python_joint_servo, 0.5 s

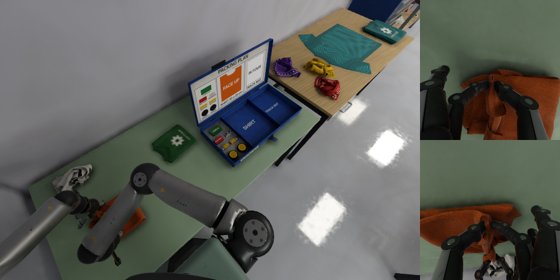R joints 95 -18 -114 89 -66 -15 107, 446 174 61, 33 8 -94, -1 100 8, 2, tips 0 -13 144, 23 78 145, 0 7 145, -23 77 145. L joints 102 23 -127 88 -57 1 -114, 613 177 65, 18 6 -98, 1 -100 -6, 4, tips 0 14 144, 23 -77 146, 0 -7 145, -23 -88 141. Torso joints 743. Base. Camera 119 -102 1053, 38 -36 -85, -66 -75 3
right.servo_j([1.660, -0.313, -1.983, 1.554, -1.154, -0.261, 1.872])
right.gripper.move(0.002)
right.move_thumb(0.000, -0.013, 0.144)
right.move_index(0.023, 0.078, 0.145)
right.move_middle(0.000, 0.007, 0.145)
right.move_ring(-0.023, 0.077, 0.145)
left.servo_j([1.782, 0.399, -2.209, 1.543, -1.003, 0.018, -1.997])
left.gripper.move(0.004)
left.move_thumb(0.000, 0.014, 0.144)
left.move_index(0.023, -0.077, 0.146)
left.move_middle(0.000, -0.007, 0.145)
left.move_ring(-0.023, -0.088, 0.141)
torso.move(0.743)
base.move(0.000, 0.000, 0.000)

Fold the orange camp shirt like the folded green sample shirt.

right.servo_j([1.570, -0.362, -1.968, 1.432, -1.175, -0.299, 1.805])
right.gripper.move(0.000)
right.move_thumb(0.000, -0.007, 0.142)
right.move_middle(0.000, -0.001, 0.142)
left.servo_j([1.733, 0.450, -2.191, 1.525, -0.983, -0.009, -2.056])
left.gripper.move(0.000)
left.move_thumb(0.000, 0.006, 0.141)
left.move_middle(0.000, 0.002, 0.141)
left.move_ring(-0.023, -0.089, 0.140)
torso.move(0.742)
